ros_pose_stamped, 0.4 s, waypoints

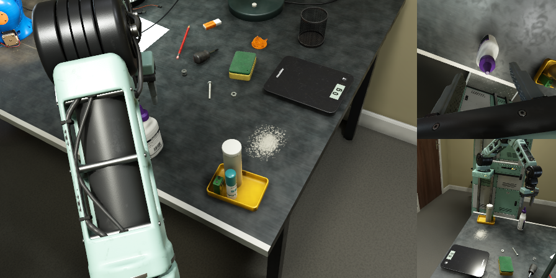R 665 295 191, 0 0 -100, 59 -81 0, 67. Camera 194 -252 885, 50 38 -78, 52 -85 -8
pose: {position: {x: 0.6650, y: 0.2949, z: 0.1915}, orientation: {x: 0.951, y: 0.310, z: -0.001, w: 0.000}}
gripper: {position: 0.0674}

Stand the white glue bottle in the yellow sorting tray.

pose: {position: {x: 0.6649, y: 0.2938, z: 0.1411}, orientation: {x: 0.951, y: 0.310, z: -0.001, w: 0.000}}
